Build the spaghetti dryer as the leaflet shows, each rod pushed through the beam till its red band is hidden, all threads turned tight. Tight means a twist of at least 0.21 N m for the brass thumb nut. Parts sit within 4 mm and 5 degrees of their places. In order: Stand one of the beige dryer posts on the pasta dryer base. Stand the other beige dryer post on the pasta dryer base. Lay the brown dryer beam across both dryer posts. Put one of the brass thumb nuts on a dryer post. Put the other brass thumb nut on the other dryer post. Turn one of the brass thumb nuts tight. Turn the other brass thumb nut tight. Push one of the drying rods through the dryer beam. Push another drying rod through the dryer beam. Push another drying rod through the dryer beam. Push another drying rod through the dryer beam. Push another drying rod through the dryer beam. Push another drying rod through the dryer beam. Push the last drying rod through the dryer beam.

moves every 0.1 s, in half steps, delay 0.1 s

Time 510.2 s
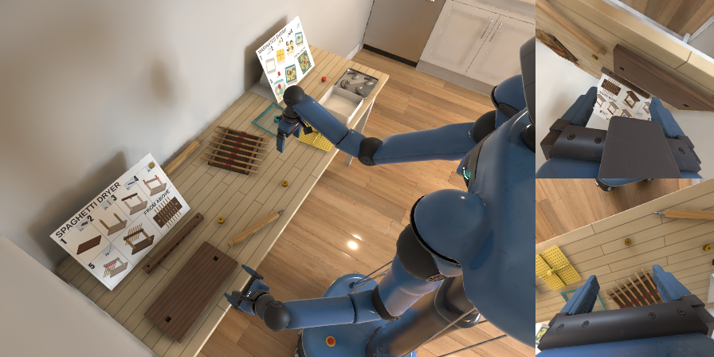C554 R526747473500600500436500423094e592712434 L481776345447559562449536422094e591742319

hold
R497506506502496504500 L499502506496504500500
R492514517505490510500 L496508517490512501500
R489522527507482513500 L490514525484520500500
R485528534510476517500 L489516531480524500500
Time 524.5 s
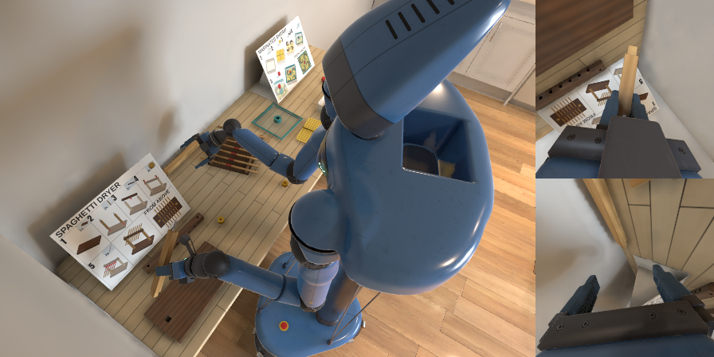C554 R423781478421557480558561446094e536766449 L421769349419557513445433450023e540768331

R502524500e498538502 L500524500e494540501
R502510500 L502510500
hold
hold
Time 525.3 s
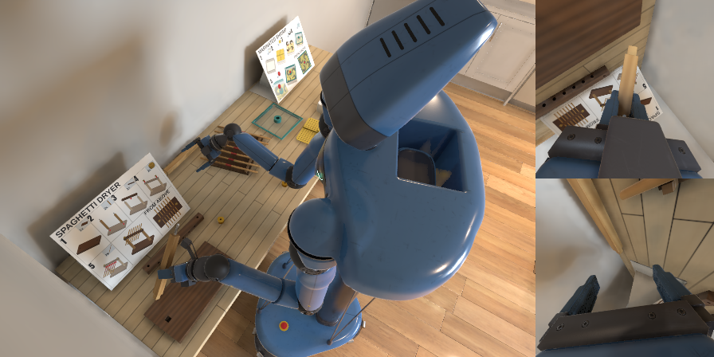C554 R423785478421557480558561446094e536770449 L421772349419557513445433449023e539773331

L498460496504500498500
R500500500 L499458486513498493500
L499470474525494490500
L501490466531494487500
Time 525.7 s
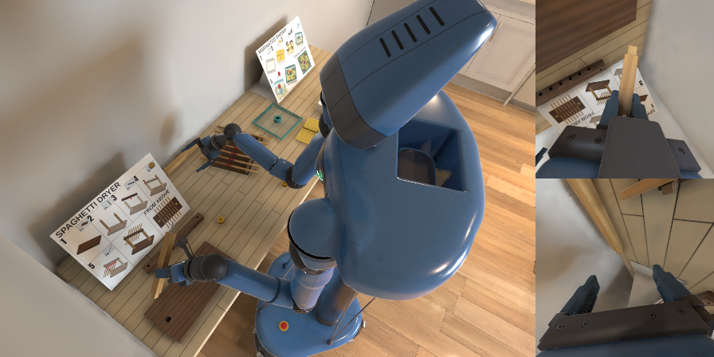C554 R423785478421557480558561446094e536770449 L420764345422560519443444440023e533774332

L500510462531494487500
L502518456531494489500
L503514447533492491500
L506504439533492489500
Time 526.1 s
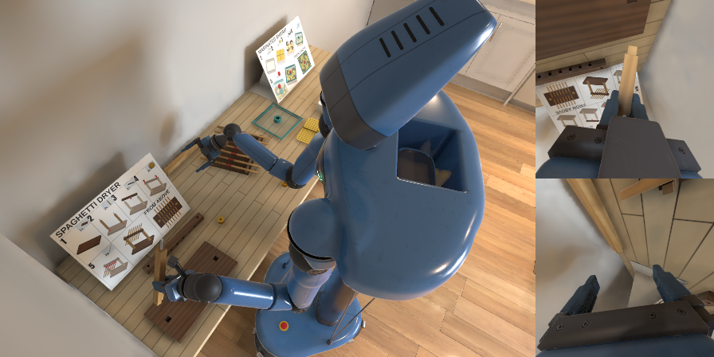C554 R423785478421557480558561446094e536770449 L421767335426560530442467425023e531774332

L506494433531492487500
L507492443531492487500
L508498457531492487500
L509516469527494489500
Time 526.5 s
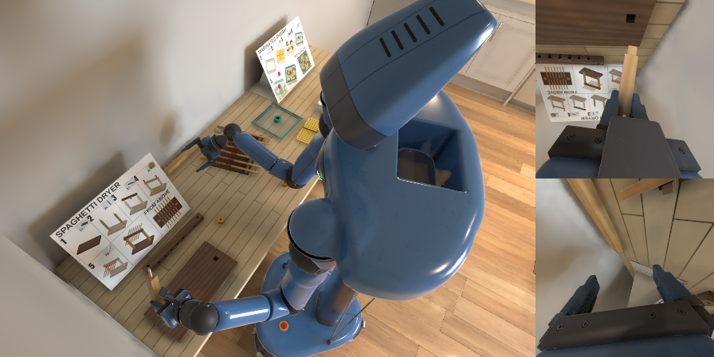C554 R423785478421557480558561446094e536770449 L422767323430559541445491417023e525774330

L508534479523496492500
L505542489514496495500
L502538496
L502524500500500500500
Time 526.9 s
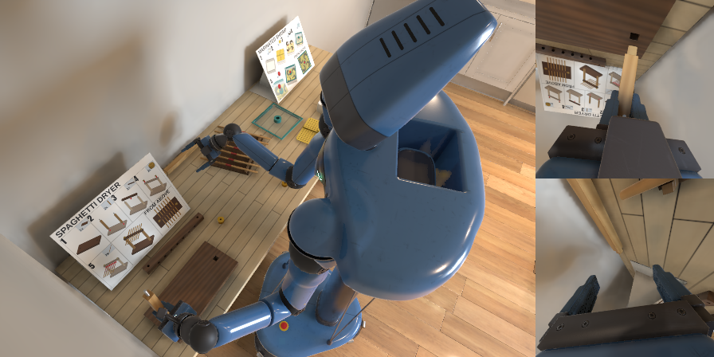C554 R423785478421557480558561446094e536770449 L423775321431557544446500416023e527774330

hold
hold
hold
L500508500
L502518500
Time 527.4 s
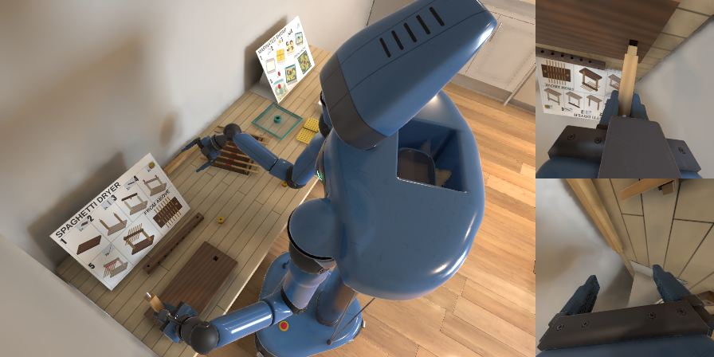C554 R423785478421557480558561446094e536770449 L423777321431557544446500416023e528774331

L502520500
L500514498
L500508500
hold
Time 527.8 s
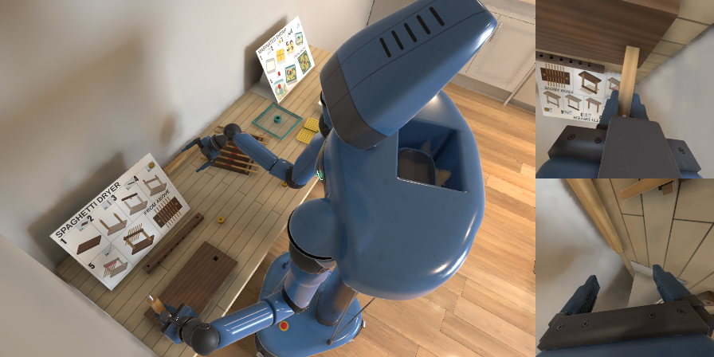C554 R423785478421557480558561446094e536770449 L423780321431557544446500416023e529774331

hold
hold
L500516500
L502528500
L502518500
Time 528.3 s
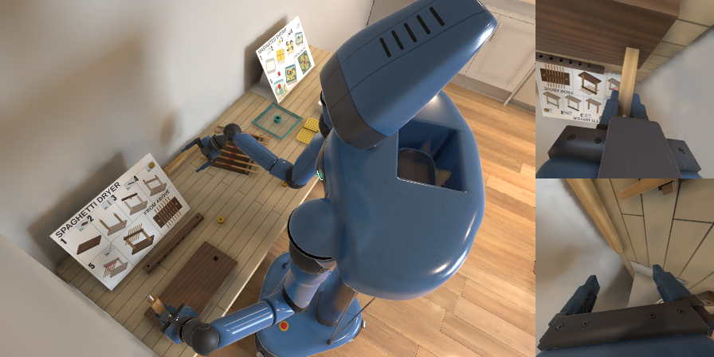C554 R423785478421557480558561446094e536770449 L423783321431557544446500416023e530774332

L500506500
hold
hold
L500498500498500500527
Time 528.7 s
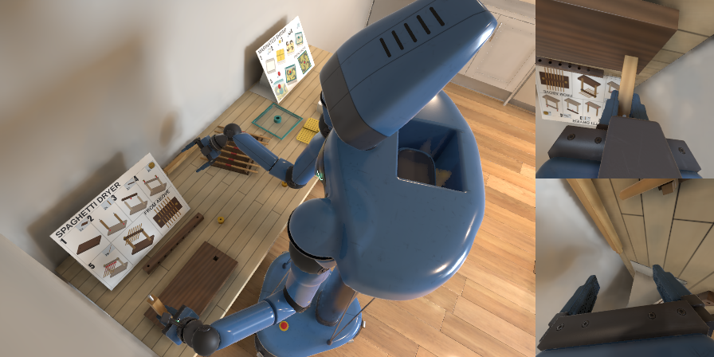C554 R423785478421557480558561446094e536770449 L423784321431557544446500416023e530774332

hold
hold
hold
hold
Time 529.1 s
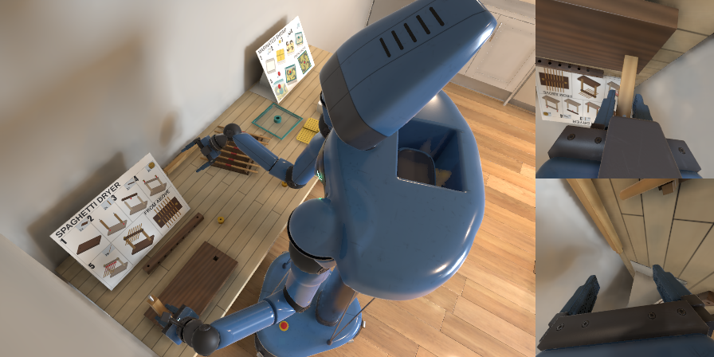C554 R423785478421557480558561446094e536770449 L423784321431558544446499416048e530774332

hold
R498502500500500498460 L504500498
R494512505497498492460 L519494488
R487524511493494487460 L534488479
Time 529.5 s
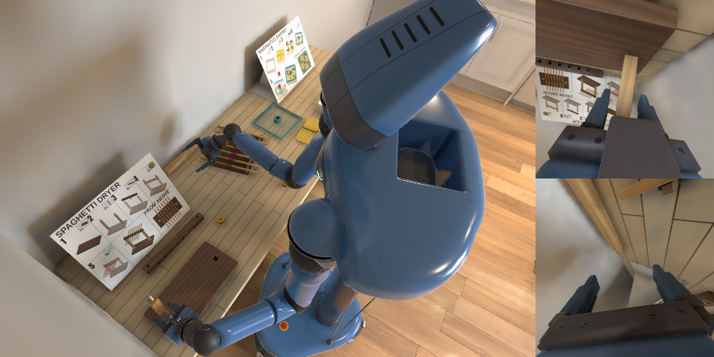C554 R423785478421558480559560446093e535770450 L424783320431558544446499416050e531774333

R476540524490492481466 L538486476
R465546536492492475500 L532488481
R456532546491492471500 L517492490
R451512551491492471500 L504498496
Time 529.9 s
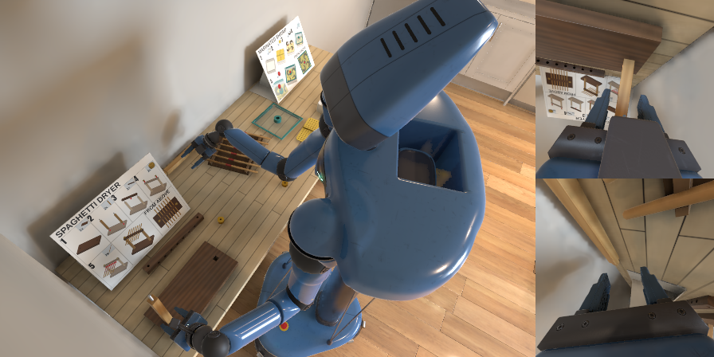C554 R417794484433569471571546446051e520762461 L432781316431557544446499416050e533774334

R452496549491494471500
R460490542494494475500 L500500500
R472500527496496482500
R485516510497498488500
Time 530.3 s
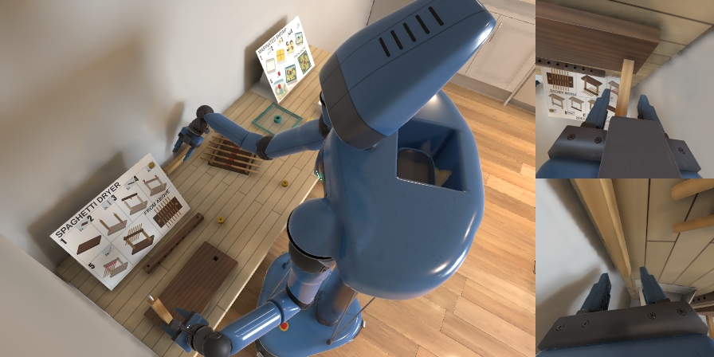C554 R406794495451579463581526448051e502745473 L432781316431558544446499416050e533774334

R494514501
hold
hold
R496520496502502500500
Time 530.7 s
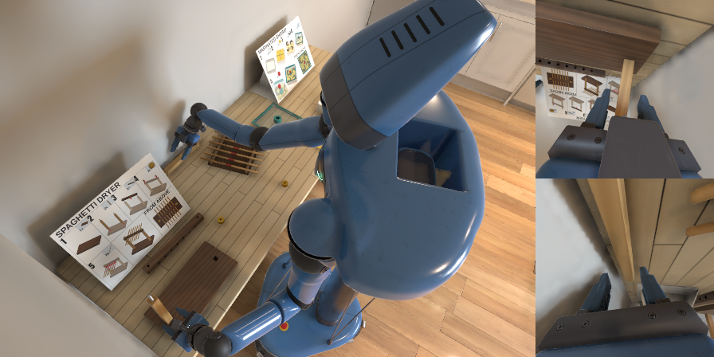C554 R405796495453579462582524448051e500743474 L432781316431558544446499416050e533774334

R493538495
R493538493500502500500
R493530495
R496516498
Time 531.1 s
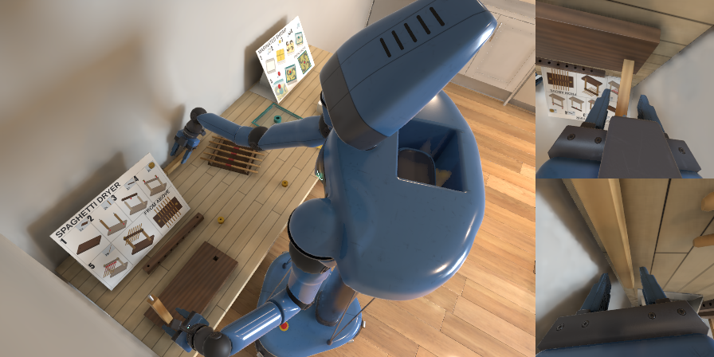C554 R404804494452580463581524447051e498741474 L432781316431558544446499416050e533774334

hold
hold
R502500500500500500460
R500500500500500500460
